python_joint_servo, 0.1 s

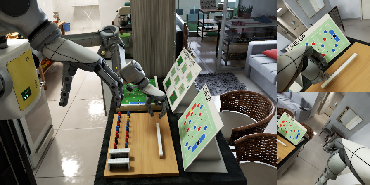R joints 11 117 16 112 107 -70 32, 519 -475 483, 0 0 -100, 100 0 0, 104, tips 9 -10 133, 25 112 135, 7 113 135, -11 113 131. L joints 88 36 -93 102 50 -62 89, 693 -22 146, -1 -1 -100, -98 19 1, 21, tips 16 -32 134, 26 -69 135, 7 -69 135, -11 -43 71. Torso joints 918. Base. Camera 642 -943 730, -2 89 -45, 100 0 -5
right.servo_j([0.184, 2.042, 0.279, 1.962, 1.860, -1.222, 0.564])
right.gripper.move(0.104)
right.move_thumb(0.009, -0.010, 0.133)
right.move_index(0.025, 0.112, 0.135)
right.move_middle(0.007, 0.113, 0.135)
right.move_ring(-0.011, 0.113, 0.131)
left.servo_j([1.539, 0.633, -1.632, 1.780, 0.873, -1.085, 1.547])
left.gripper.move(0.021)
left.move_thumb(0.016, -0.032, 0.134)
left.move_index(0.026, -0.069, 0.135)
left.move_middle(0.007, -0.069, 0.135)
left.move_ring(-0.011, -0.043, 0.071)
torso.move(0.918)
base.move(0.000, 0.000, 0.000)

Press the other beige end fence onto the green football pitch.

right.servo_j([0.185, 2.042, 0.280, 1.962, 1.861, -1.224, 0.565])
left.servo_j([1.501, 0.514, -1.643, 1.673, 0.830, -1.166, 1.666])
left.move_thumb(0.016, -0.032, 0.135)
